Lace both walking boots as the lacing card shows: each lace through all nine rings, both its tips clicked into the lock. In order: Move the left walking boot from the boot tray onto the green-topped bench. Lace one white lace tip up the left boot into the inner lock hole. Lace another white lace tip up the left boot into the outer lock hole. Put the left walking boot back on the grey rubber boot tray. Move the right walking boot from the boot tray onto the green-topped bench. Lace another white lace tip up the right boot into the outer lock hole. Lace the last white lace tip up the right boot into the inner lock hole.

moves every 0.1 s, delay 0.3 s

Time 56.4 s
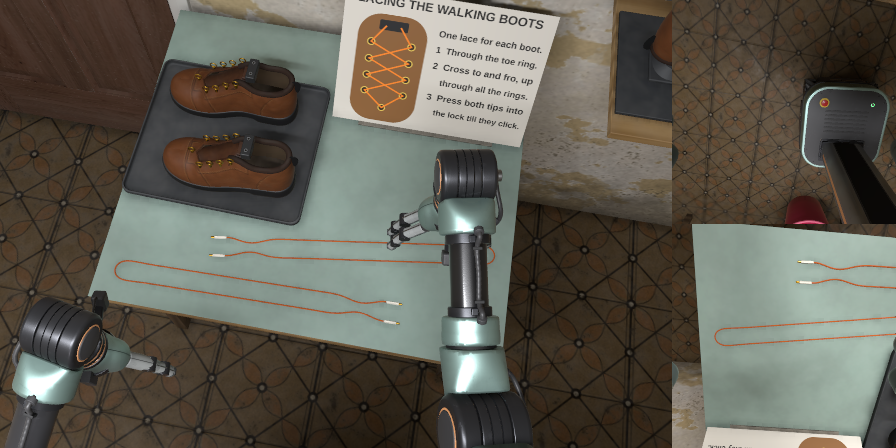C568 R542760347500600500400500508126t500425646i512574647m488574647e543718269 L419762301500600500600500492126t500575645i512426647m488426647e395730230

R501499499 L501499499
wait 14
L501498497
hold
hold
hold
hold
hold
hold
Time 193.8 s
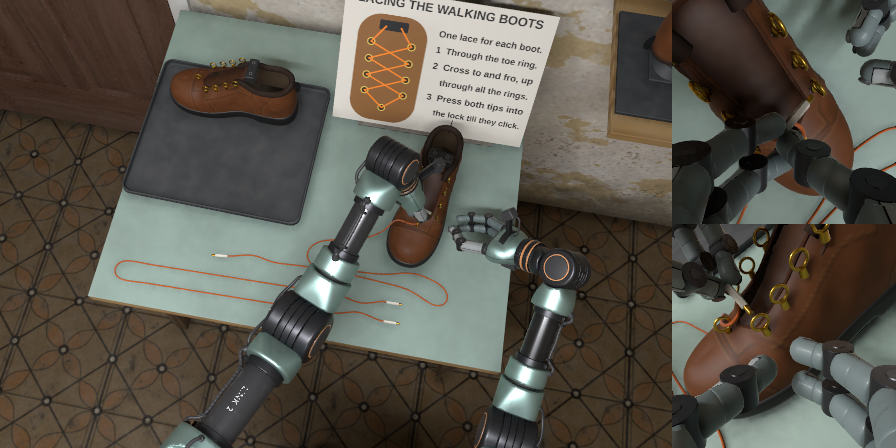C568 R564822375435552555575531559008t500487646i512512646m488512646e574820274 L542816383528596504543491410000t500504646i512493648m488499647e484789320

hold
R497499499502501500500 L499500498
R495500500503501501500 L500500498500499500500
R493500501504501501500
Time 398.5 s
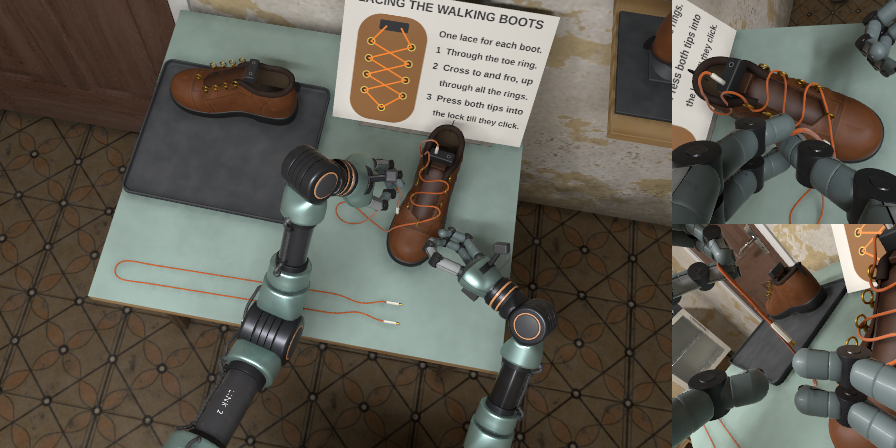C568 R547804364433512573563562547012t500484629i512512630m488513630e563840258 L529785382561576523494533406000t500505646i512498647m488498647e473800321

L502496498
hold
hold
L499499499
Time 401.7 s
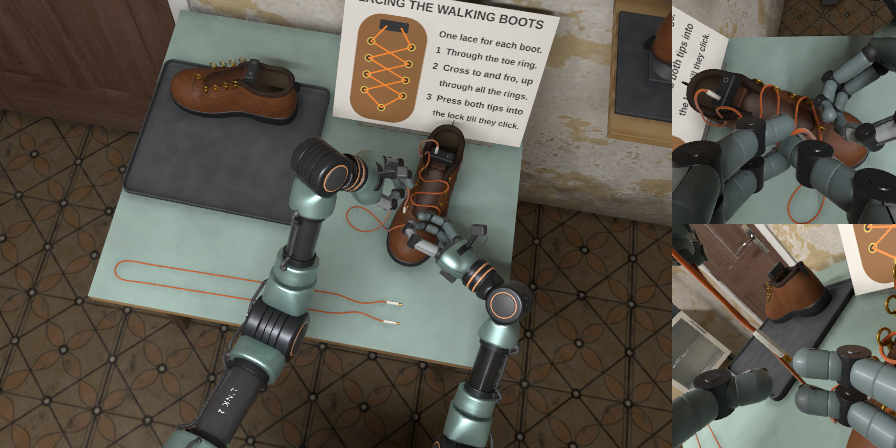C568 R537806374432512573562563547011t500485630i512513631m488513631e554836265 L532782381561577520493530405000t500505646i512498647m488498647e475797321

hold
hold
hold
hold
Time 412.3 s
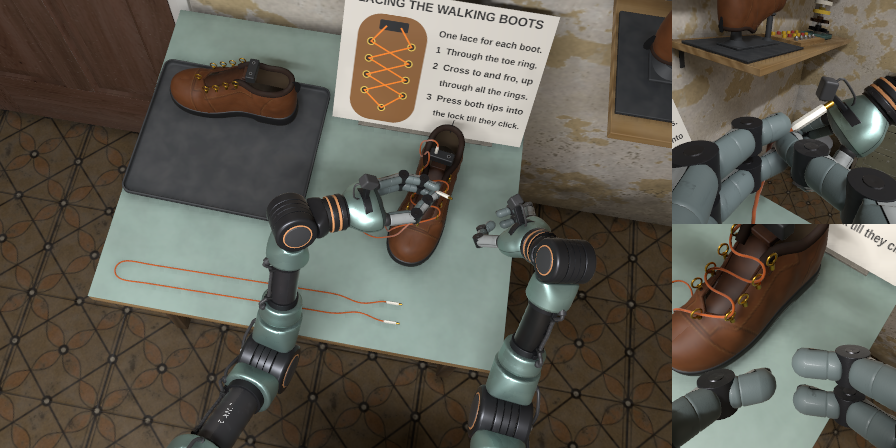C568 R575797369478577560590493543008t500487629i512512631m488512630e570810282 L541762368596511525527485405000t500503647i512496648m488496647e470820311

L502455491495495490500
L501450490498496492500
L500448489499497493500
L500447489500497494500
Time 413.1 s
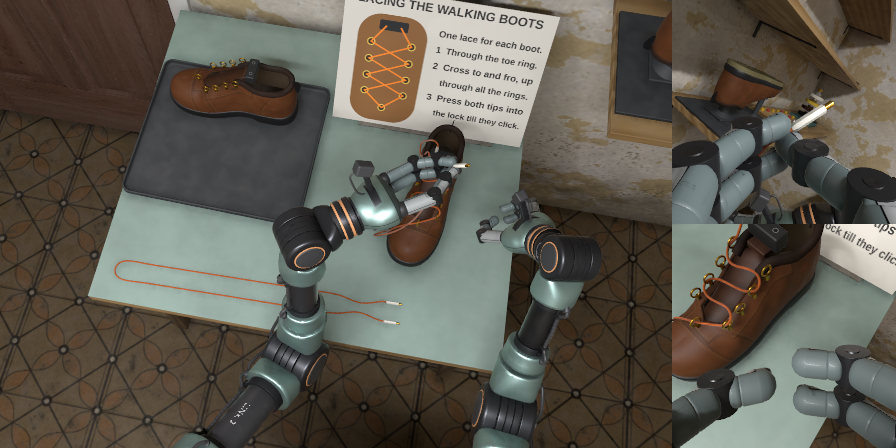C568 R576795370478576561591493542008t500487629i512512631m488512630e571807283 L542726361592487538529456415000t500503647i512496648m488496647e482809311

L499477494
L499489497500499499500
hold
hold
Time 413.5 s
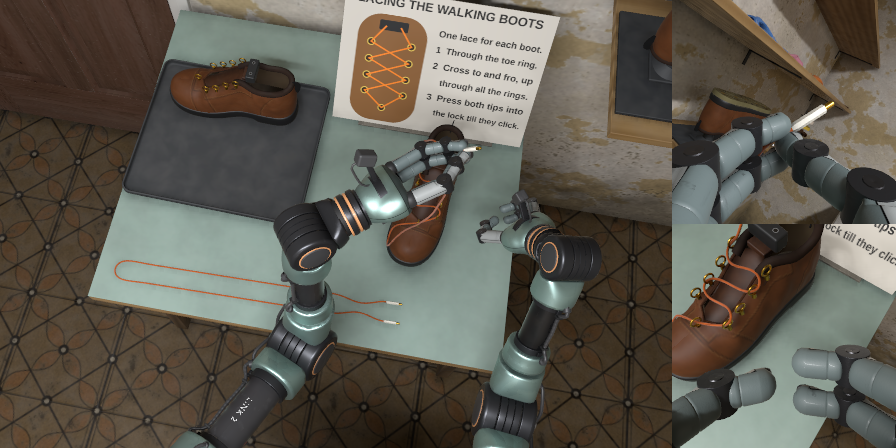C568 R576795370478576561591493542008t500487629i512512631m488512630e571807283 L543710359590482541529454416000t500503647i512496648m488496647e486797314

hold
hold
hold
hold
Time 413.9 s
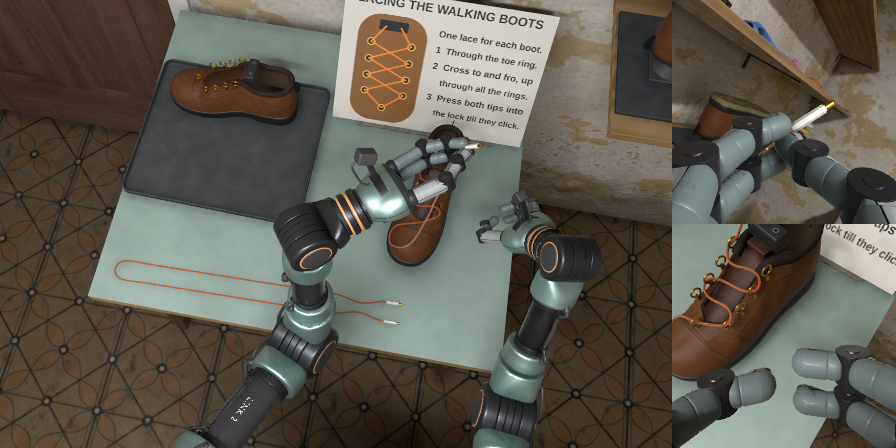C568 R576795370478576561591493542008t500487629i512512631m488512630e571807283 L543708358589481541529454416000t500503647i512496648m488496647e486795314

hold
hold
Rt500499501i500500501m500501501
Rt500492507i500506505m500508507
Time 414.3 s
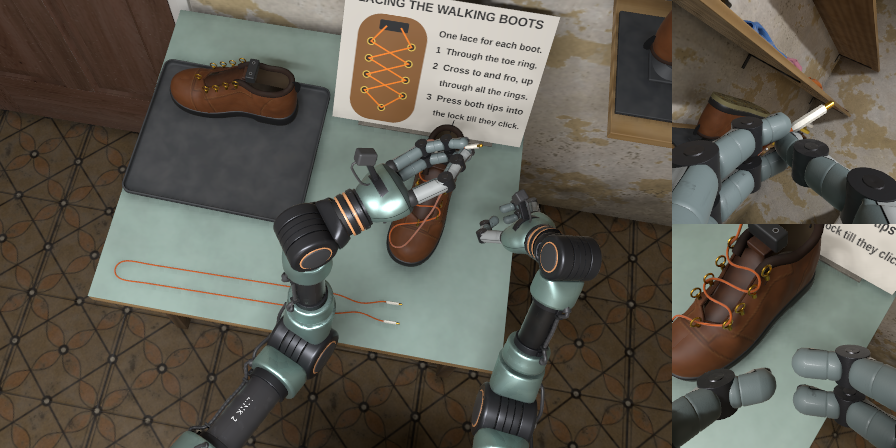C568 R576795370478576561591493542008t500487629i512512631m488512630e571807283 L543708358589481541529454416000t500503647i512496648m488496647e486795314

Rt500472517i500530517m500530517
Rt500451516i500550516m500549516
Rt500452509i500548509m500547509
Rt500466500m500530500
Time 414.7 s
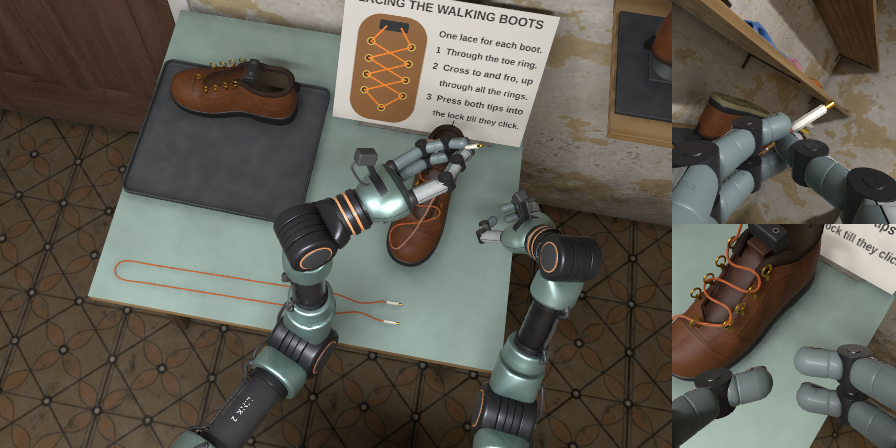C568 R576795370478576561591493542017t500482634i512516635m488517635e571807283 L543708358589481541529454416000t500503647i512496648m488496647e486795314

Rt500483497
Rt500492498i500509498m500508498
Rt500497499
Ri500504499m500504499
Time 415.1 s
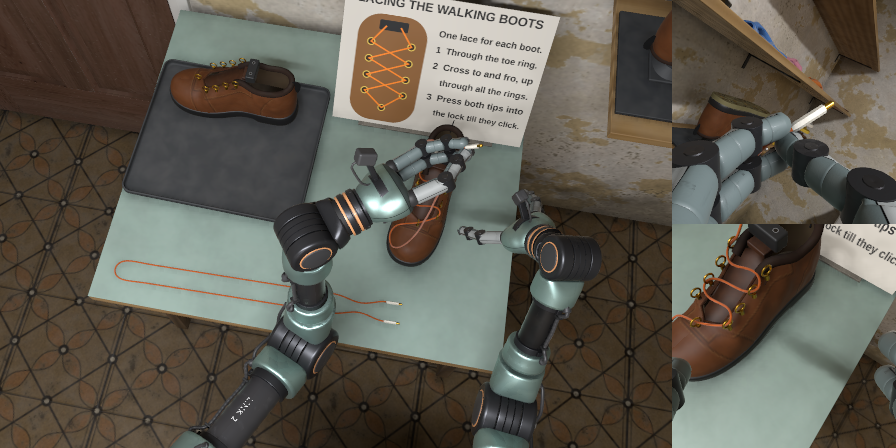C568 R576795370478576561591493542123t500428647i512568648m488568648e571807283 L543708358589481541529454416000t500503647i512496648m488496647e486795314

hold
Rt500502500i500498500m500498500 L498499499
Rt500510500i500489500m500489500 L493500504500500499500
Rt500511500i500489500m500488500 L487501512500499498500
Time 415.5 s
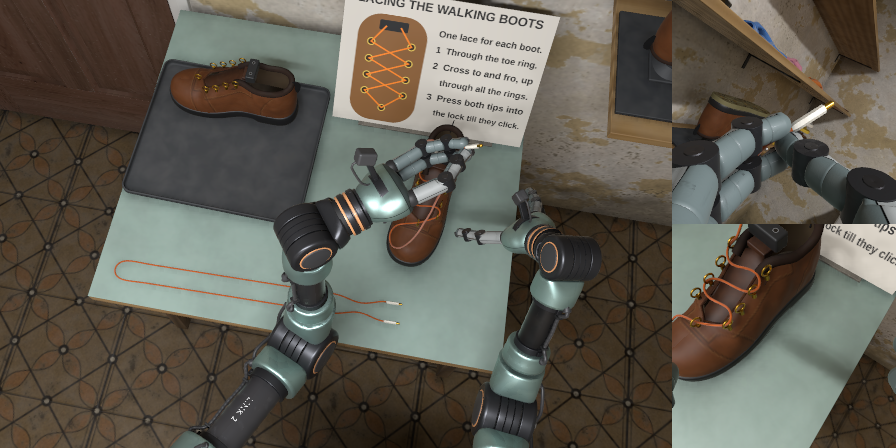C568 R576795370478576561591493542126t500425646i512574647m488573647e571807283 L543708358589481541529454416000t500503647i512496648m488496647e486795314

Rt500510499i500490499m500489499 L477504525500497497500
Rt500508499i500490499m500489499 L467505537500496495500
Rt500506500i500489500m500489500 L459506545500496494500
Rt500506500i500488500m500488500 L456507547500496494500
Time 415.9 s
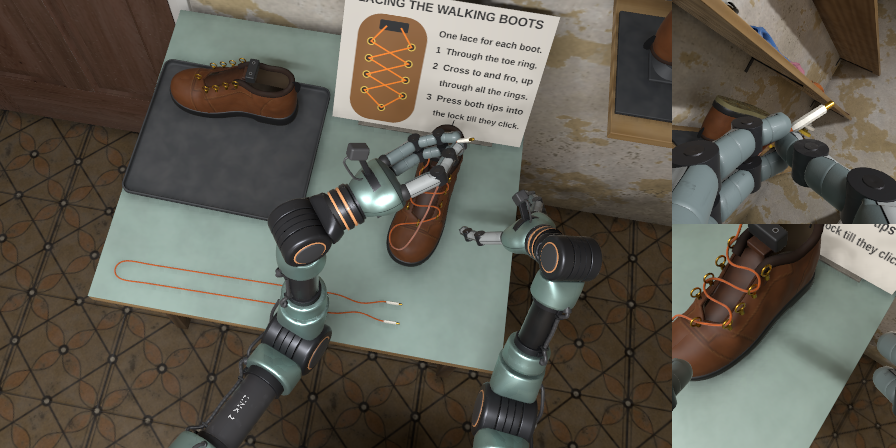C568 R576795370478576561591493542108t500437646i512562647m488561647e571807283 L538709364588479543529453417000t500503647i512496648m488496647e481797317

Rt500506500i500488500m500487500 L454511545500496495500
Rt500507500i500488500m500488500 L454516539500496496500
Rt500508500i500488500m500488500 L453524532
Rt500509500i500488500m500488500 L452531526501499500500
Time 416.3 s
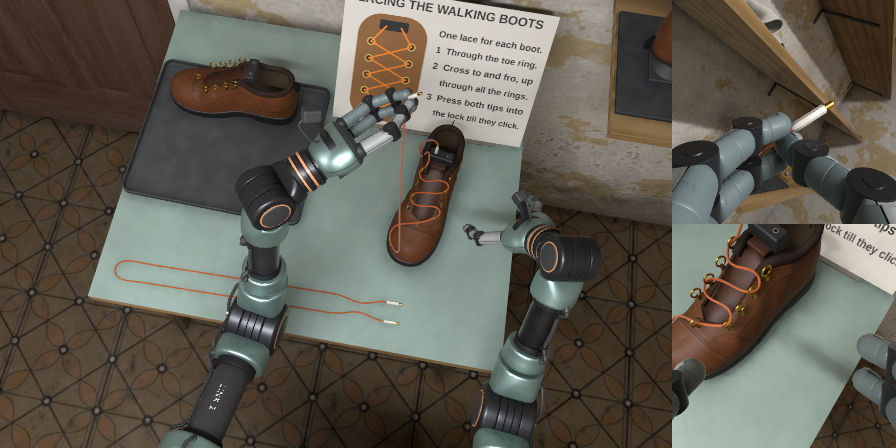C568 R576795370478576561591493542086t500445646i512548647m488547646e571807283 L521712384584473548530450419000t500503647i512496648m488496647e461800326

Rt500509500i500488500m500488500 L451536522501500501500
Rt500509500i500488500m500488500 L453540520501501502500
Rt500509500i500488500m500488500 L461545516501502503500
Rt500511500i500488500m500488500 L470550512501503505500
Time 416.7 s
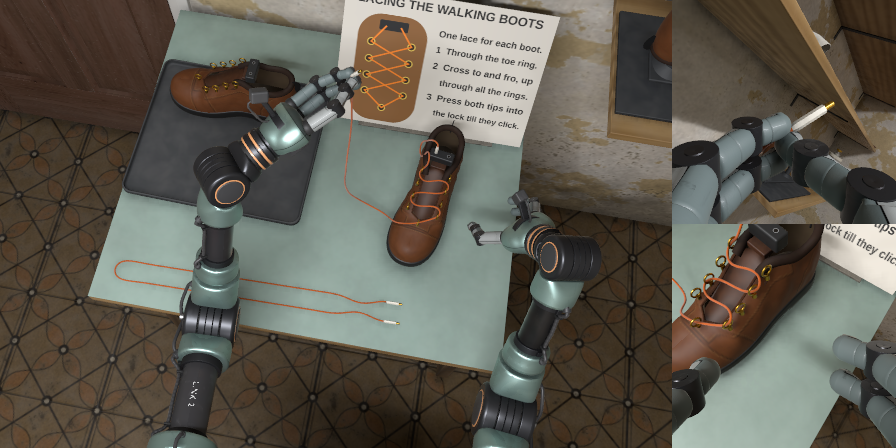C568 R576795370478576561591493542065t500453646i512536647m488534647e571808283 L504723396582472549531450419000t500503647i512496648m488496647e446805327

Rt500512500i500488500m500488500 L479558509501504507500
Rt500512500i500489500m500493500 L486560505501504508500
Rt500513500i500494500m500495500 L492562503500505509500
Rt500513500i500496500m500496500 L496562502500506510500
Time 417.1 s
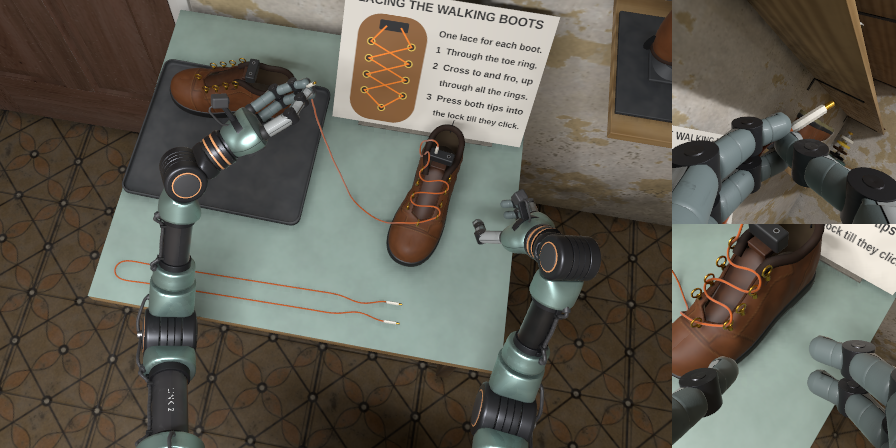C568 R576795370478576561591493542039t500465646i512522647m488520647e571808283 L489743404585476546531453418000t500503647i512496648m488496647e426812323

Rt500512500 L507558500499507512500
Rt500503499i500496499m500496499 L518554497498509513500
R498501501499500500500t500503500i500499500m500499500 L529548494497510514500t500494497i500507497m500504498
R494503505497499500500t500503499i500498499m500499499 L536547493496510515500
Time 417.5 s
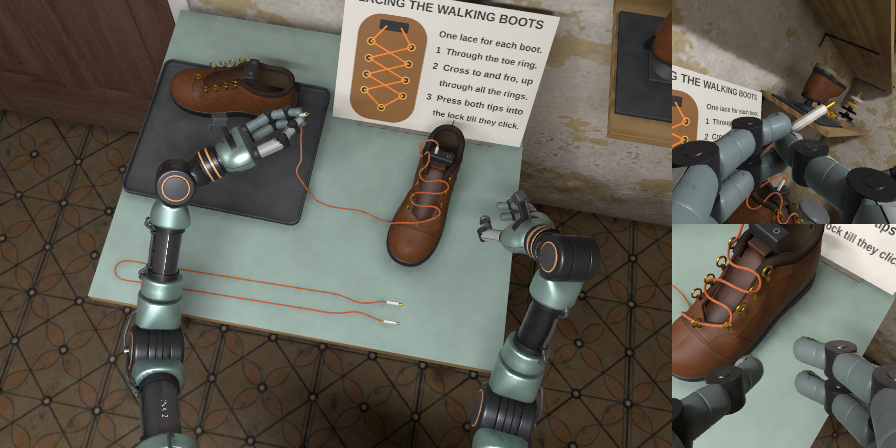C568 R576795370478576561591493542016t500481646i512513647m488513647e571807283 L486770406591487540531458415000t500503647i512496648m488496647e419819317

R486507511495499501500t500507498i500497499m500497499 L538545493496510516500
R480512515492500501500t500502500i500501500m500501500 L538545492496511516500t500493496i500508497m500504498
R474515516490500501500 L535541491495512516500t500492496i500508496m500505498
R472515515490499500500m500502501 L531536491494511515500t500491496i500509496
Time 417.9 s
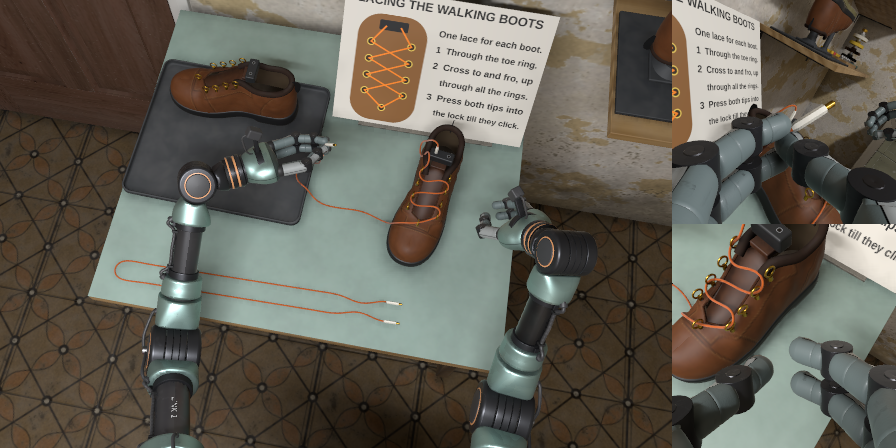C568 R574796372477578558590494543008t500486645i512511646m488511646e570806284 L499791403596507527527461412000t500503647i512496648m488497647e426822317

R469516512490498499500 L528531489493512515500t500490495m500506497
R470517509490498498500 L525528489492512514500
R468518506489498497500 L524526488492512514500
R469517503490498496500 L523525489492512514500
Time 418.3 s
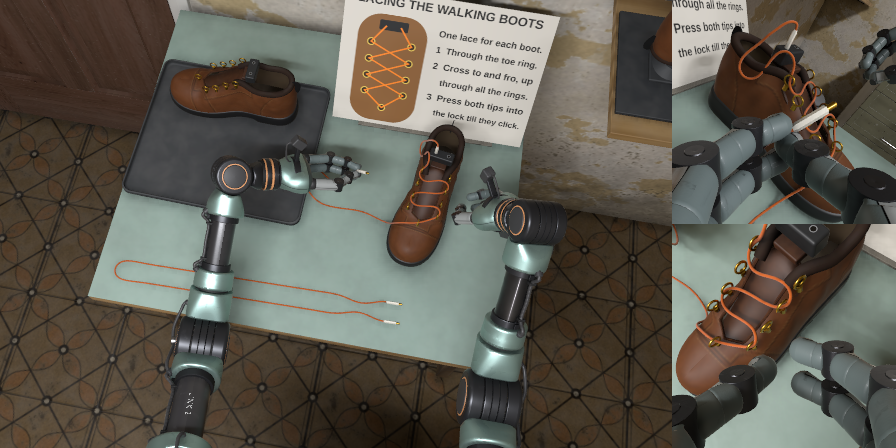C568 R562804380475586544590503544008t500487645i512512646m488512647e562797289 L514810398595532507520460411000t500503646i512497648m488497646e442819320

R472515500491498496500 L522523490493510512500
R478512498493498497500 L519521493494508510500
R487507498 L514518495496505506500t500492496m500505498
R493503498 L510512497498503503500i500507497m500504499
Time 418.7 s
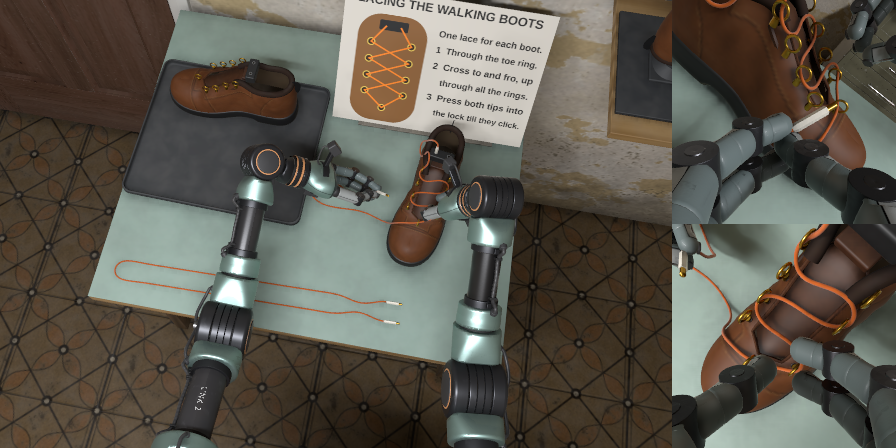C568 R549812382478593530588506546008t500487645i512512646m488512647e554788292 L523822393586549487513453412000t500503646i512497648m488497646e453809324

R498500498500500500500 L505508498t500493497
Lt500495498i500506498m500503499
L500500499
hold
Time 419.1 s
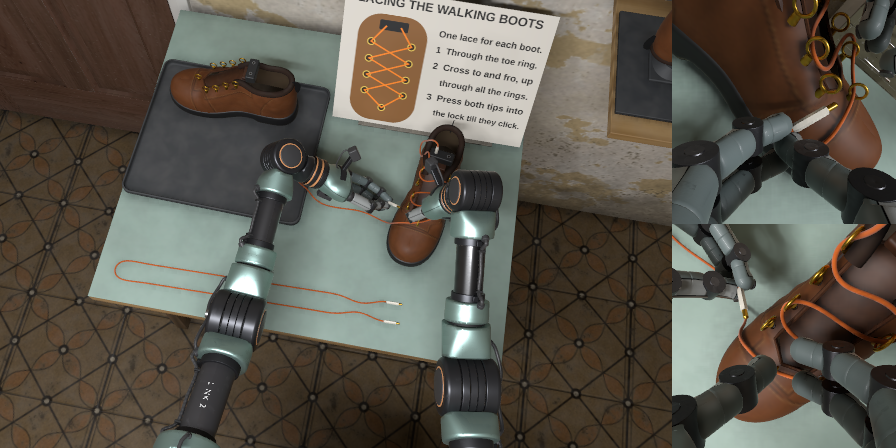C568 R546814382479594526588506547008t500487645i512512646m488512647e552786292 L528828392583553481511451414000t500503646i512497648m488497647e457802326

hold
hold
hold
hold
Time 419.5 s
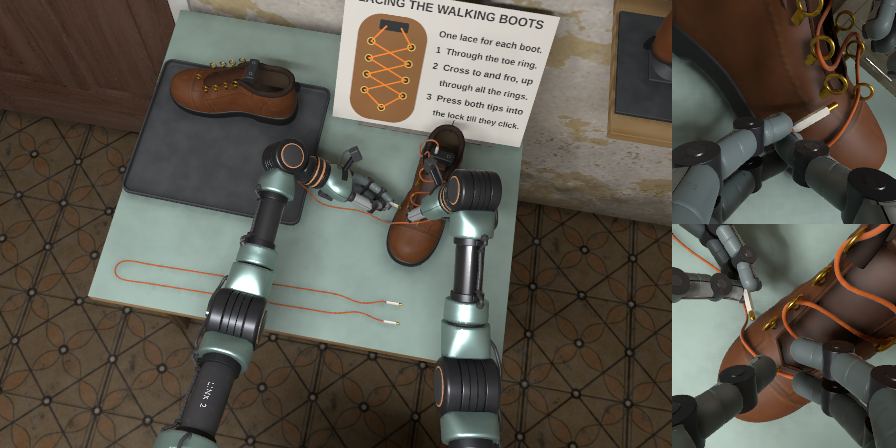C568 R546814382479594526588506547008t500487645i512512646m488512647e552786292 L528829392583553481512451414000t500503646i512497648m488497647e458802326

L501498497
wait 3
L500498498498497503500
L499497497495494506500
L499497497492491509500
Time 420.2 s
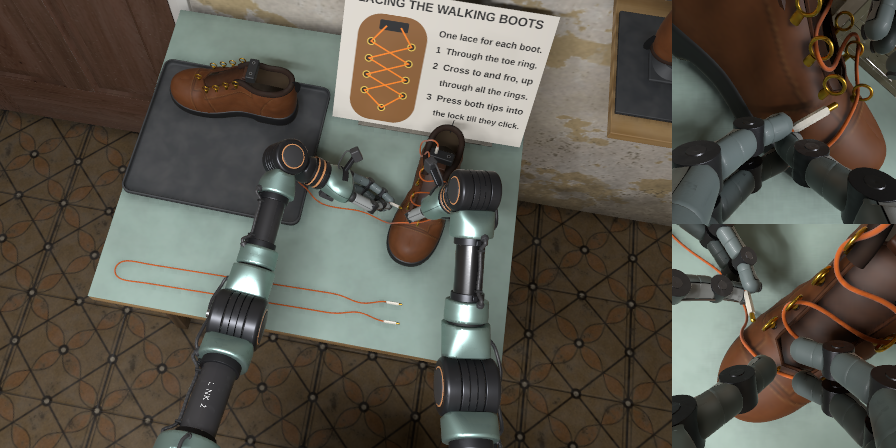C568 R546814382479594526588506547008t500487645i512512646m488512647e552786292 L528829392583553481512451414000t500503646i512497648m488497647e458802326

L500497497490490510500
L500498498492491508500
L500498498495494505500
hold
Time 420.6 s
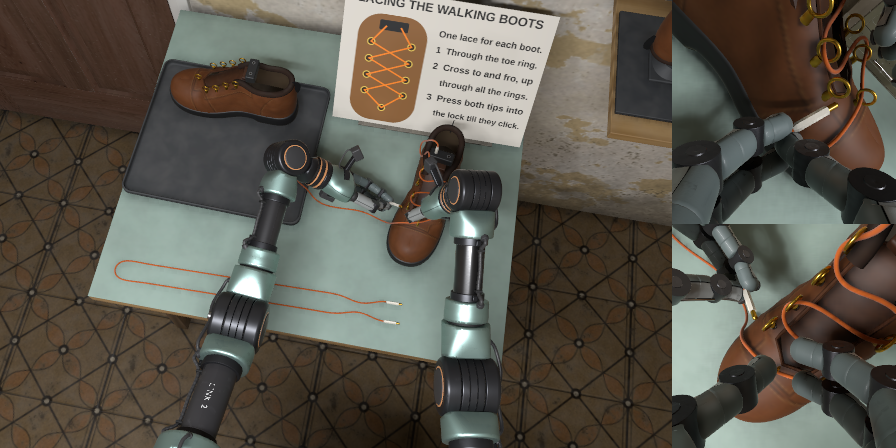C568 R546814382479594526588506547008t500487645i512512646m488512647e552786292 L527828392580558484522447418000t500503646i512497648m488497647e458804325

L500498498
L500498498500500501500
hold
hold
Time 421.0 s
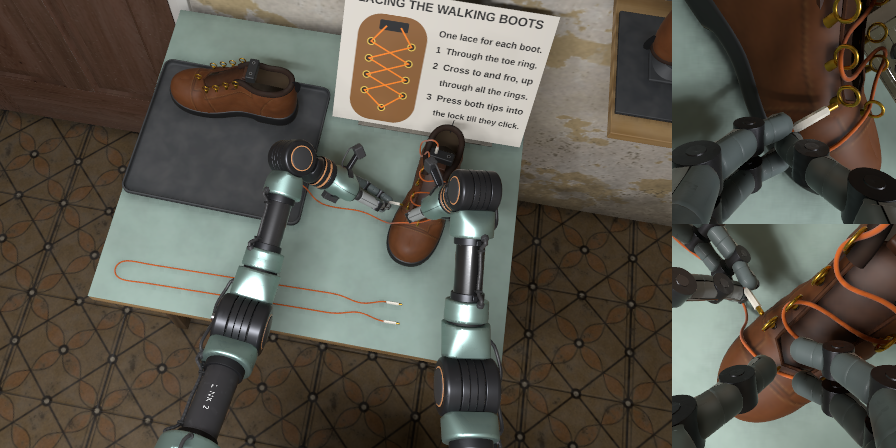C568 R546814382479594526588506547008t500487645i512512646m488512647e552786292 L527828392576564486534443425000t500503646i512497648m488497647e459805325

R499501499502499499500 L500499498499500500500
R498503500504497497500 L501499498497500500500
R497504500506496496500 L502499497495500500500
R497503500507496496500 L503498497495501500500
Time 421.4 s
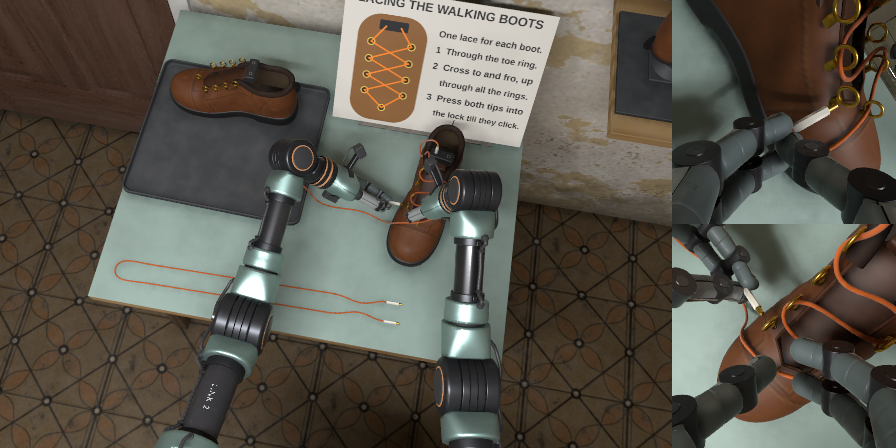C568 R546814382479594526588506547008t500487645i512512646m488512647e552786292 L527828392575564486535443425000t500503646i512497648m488497647e460804325

R498503499505497497500 L505496496496501500500
L507495495
R500500499 L508494494
R500501499 L508493494
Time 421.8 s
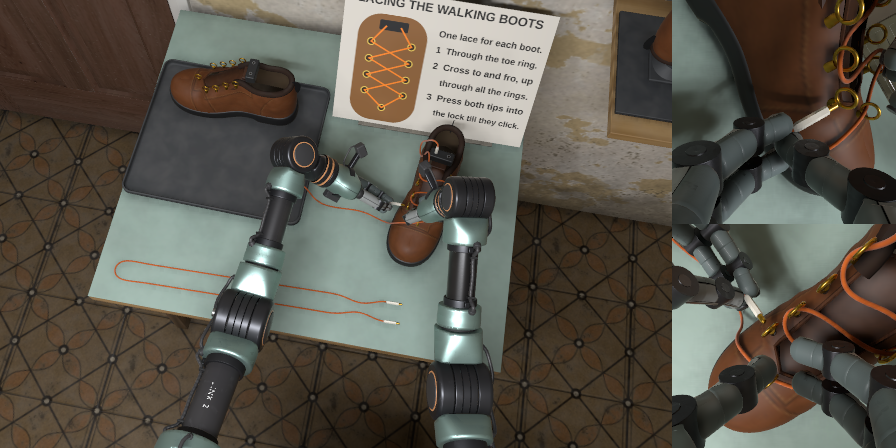C568 R544816383483593533586498552008t500487645i512512646m488512647e549793291 L528828391575564481534439429000t500503646i512497648m488497647e461799326

R499504500 L509493494
R497506501 L508494495
R497507501 L507494496t500494497
R497506501 L504496497
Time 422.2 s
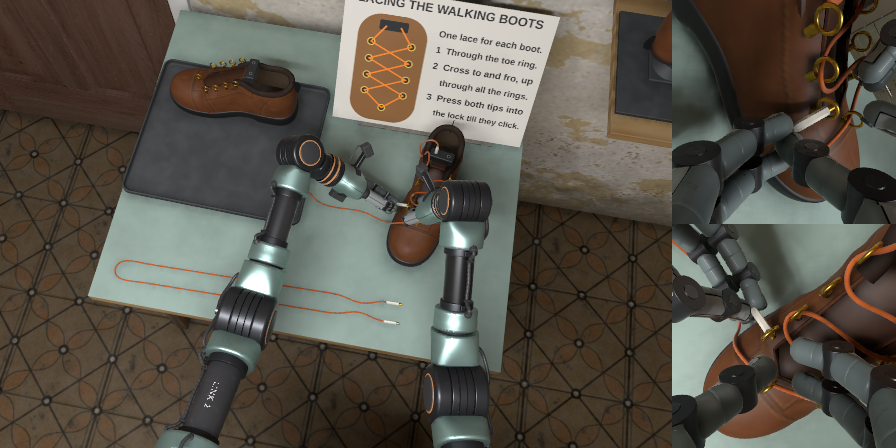C568 R544816383483593534585497552008t500487645i512512646m488512647e549794291 L531826390575563480534438429000t500503646i512497648m488497647e462799326

L502497497
hold
R500499499
Li500506497
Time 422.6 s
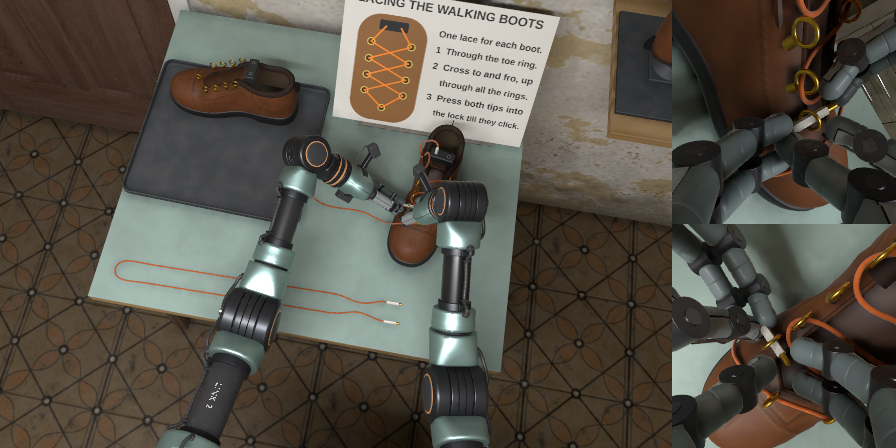C568 R543819384483593533585497552008t500487645i512512646m488512647e548794291 L534824389575563481534438429000t500503646i512497648m488497647e464799325

hold
Lm500504498
Lt500493497
hold
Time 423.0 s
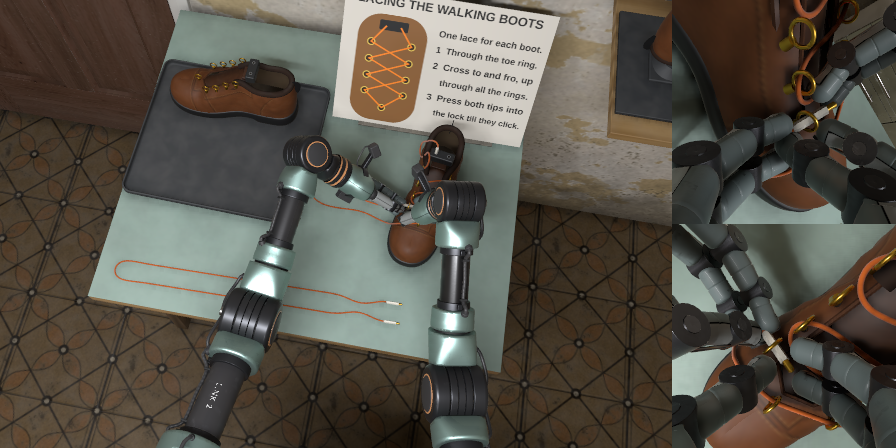C568 R543820385483593533585497552008t500487645i512512646m488512647e548794291 L534824388575563481534438429000t500503646i512497648m488497647e464799325

R501499498499499499500 Li500507497
R501499499498498498500
R501499499498499498500
hold
hold
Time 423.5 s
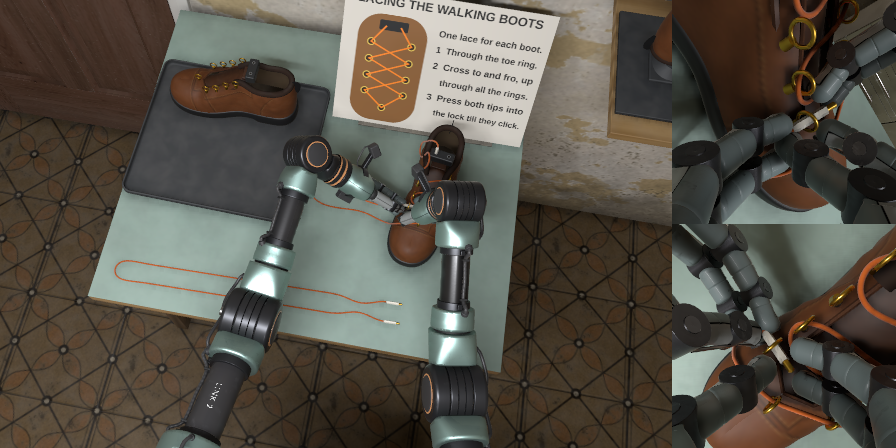C568 R543820385483593533585497553008t500487645i512512646m488512647e548793291 L534824388575563480534438429000t500503646i512497648m488497647e464799325

Lt500492496m500505498
Rt500505500i500495500m500495500
hold
Rt500505500i500495500m500495500
Rt500505500i500495500m500494500 Li500508497
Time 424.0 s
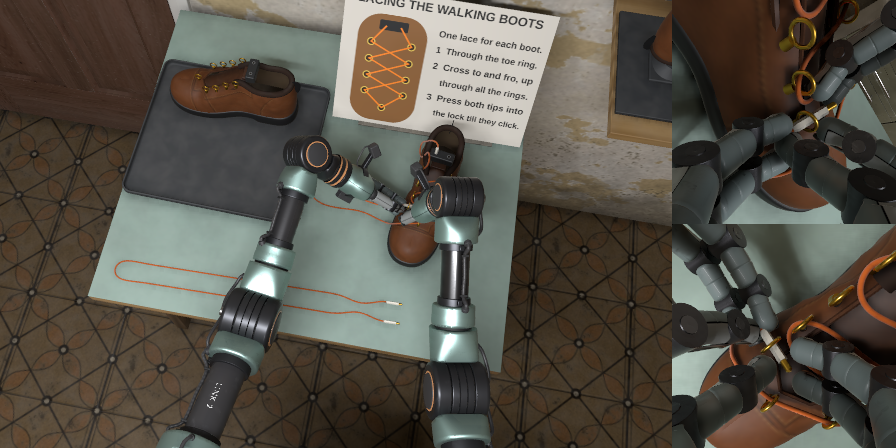C568 R543820385485594531584496554007t500488646i512511647m488511647e549791291 L534824388575563481534438429000t500503646i512497648m488497647e464799325

Rt500500499i500499500m500495500
Rt500499500m500494500
R500499498t500503499i500497499m500499499 Lt500493497i500507497m500504498
Rt500507498i500494498m500498498
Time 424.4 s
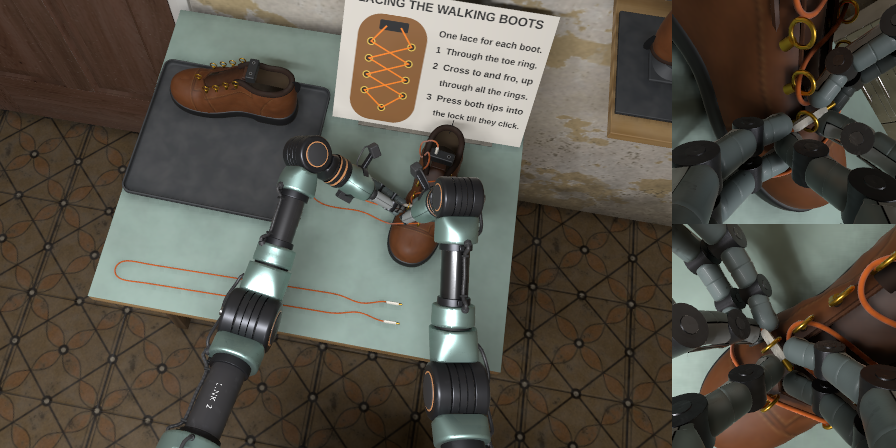C568 R543820385485594531584496554000t500492646i512508647m488506647e549791291 L534824388575563481534438429000t500503646i512497648m488497647e464799325

Rt500510496i500492497m500496497
hold
Li500506497
Lt500498498i500502498m500500499
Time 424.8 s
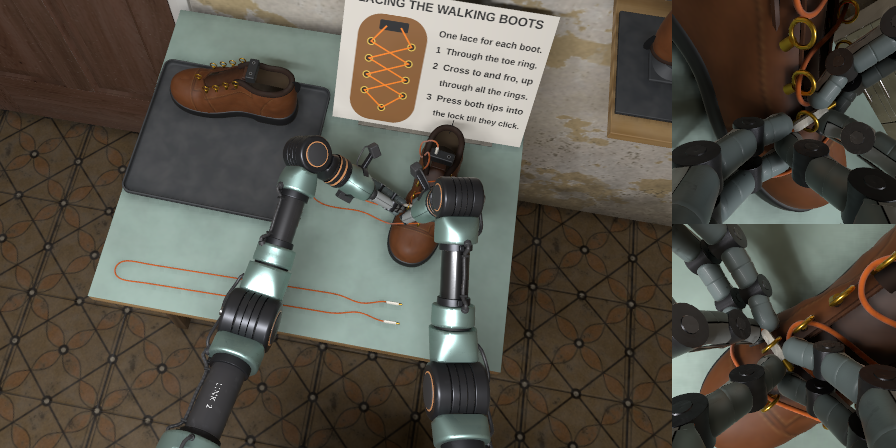C568 R543820385485594531584496554000t500493646i512507647m488503646e549791291 L534824388575563481534438429000t500503646i512497648m488497646e464799325

Lt500505499i500496499m500495500
Lt500508499i500493499m500493500
Lt500509500
Lt500507501i500494500
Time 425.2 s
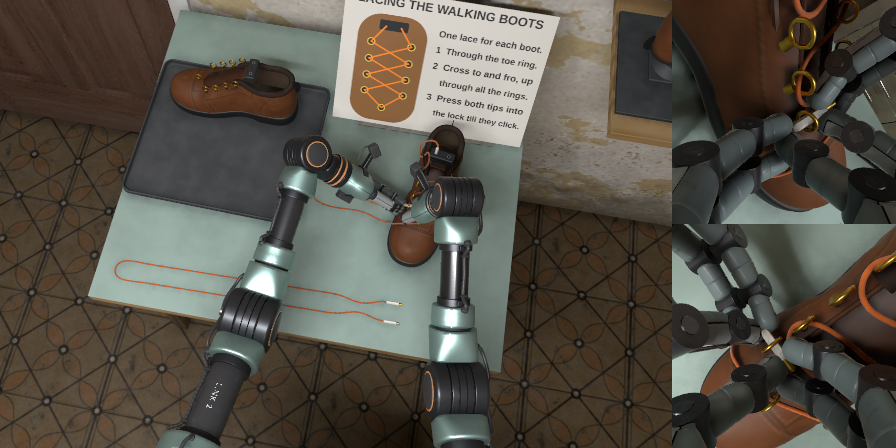C568 R543820385485594531584496554000t500493645i512507647m488502646e549791291 L534824388575563480534438429000t500504645i512497647m488496646e464799325

Lt500505500i500497500
Lt500501500i500499500
R501498498 L499498498i500501500
R502497497 L497497499i500501500
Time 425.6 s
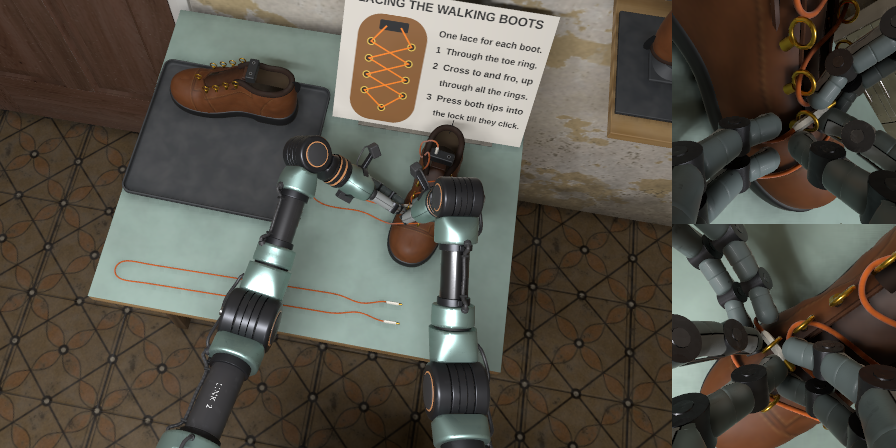C568 R543820385485594531584496554000t500494645i512507647m488502646e549791291 L534824388575563481534438429005t500512645i512490647m488490646e464799325

R505496496 L493495500
R508495496 L488493501t500499500
R509493496 L486492501t500507500i500492500m500492500
R509492496 L487492501t500515500i500484500m500484500
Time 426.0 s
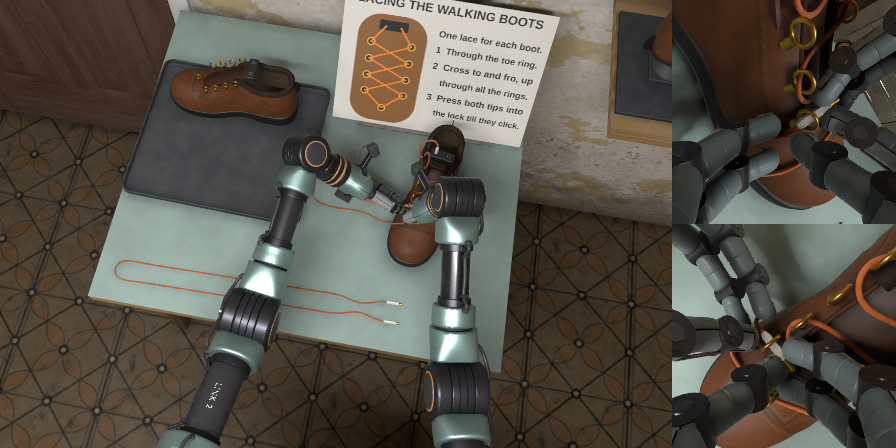C568 R544819384485594531584496554000t500494645i512507647m488502646e549791291 L533824389575563480534438429006t500512645i512490647m488490646e463799325

R507493497 L490494500
R505495498
L498498499
R501499498
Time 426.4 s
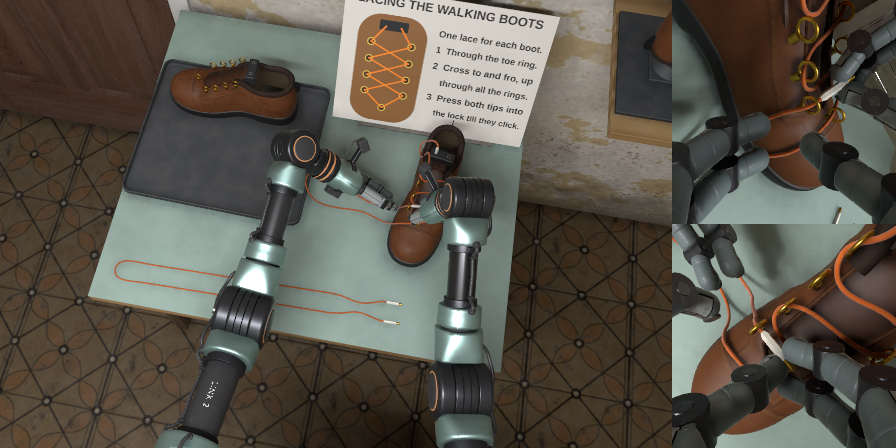C568 R547817383485594531584496554000t500494645i512507647m488502646e550791291 L528821390575563481534438429024t500522645i512480647m488480647e461799326

hold
hold
R501498497 L501498497502501500500
R503496497 L502496497506502500500
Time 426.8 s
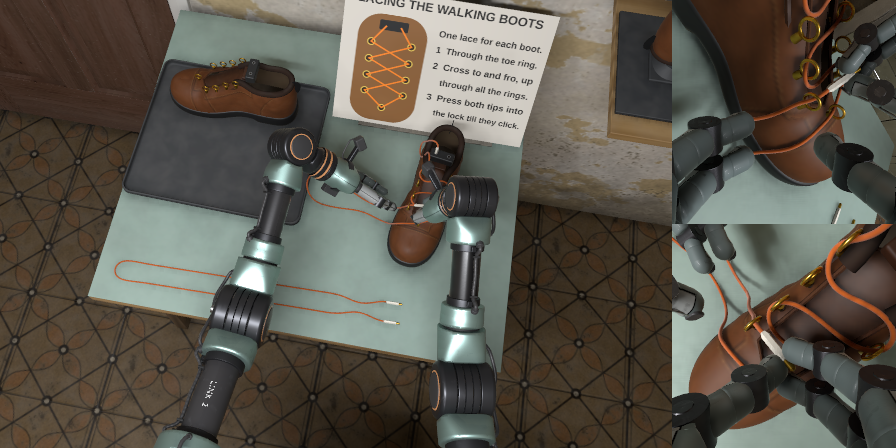C568 R548816383485594531584496554000t500494645i512507647m488502646e551791291 L527821390575563481534438429036t500527645i512474647m488474647e460798327

R505492496 L503493496512505500500
R506489495501500501500 L504489496519508501500
R506489495501502506500 L506486495525510501500
R505492495502504513500 L507486494527512501500
R504495495503507520500 L507486495528512501500
